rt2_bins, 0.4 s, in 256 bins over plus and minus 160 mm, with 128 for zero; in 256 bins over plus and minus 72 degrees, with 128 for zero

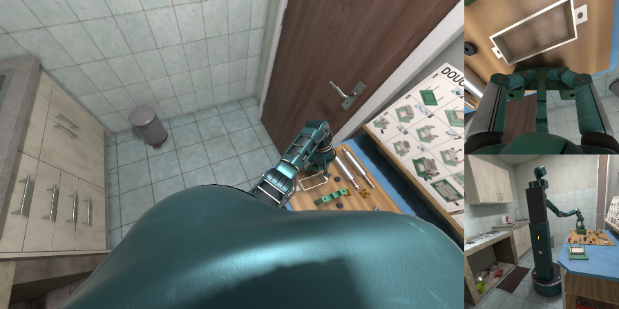R 277 -469 64, 0 0 -100, 78 62 -1, 26, tips 0 -20 152, 18 10 151, -21 12 152. Base. Camera 91 -23 781, 45 -16 -88, -34 -94 0

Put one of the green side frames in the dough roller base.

0 128 127 164 128 128 128 236 127 130 127 125 126 126 131 126 126 128 128 128
